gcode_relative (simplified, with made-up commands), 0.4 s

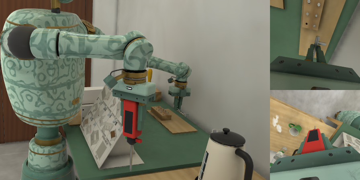R 546 -391 317, 4 -1 -100, -97 25 -4, 42. L 535 424 100, -3 -2 -100, 78 63 -4, 11. Base. Camera 784 -1136 644, -29 91 -28, 94 32 7

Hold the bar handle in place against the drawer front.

T1 G91 G1 X0.0 Y0.0 Z0.0 A0.0 B0.0 C0.0 S32.0
T2 G91 G1 X-4.1 Y0.3 Z7.5 A-0.1 B0.0 C0.3 S0.0
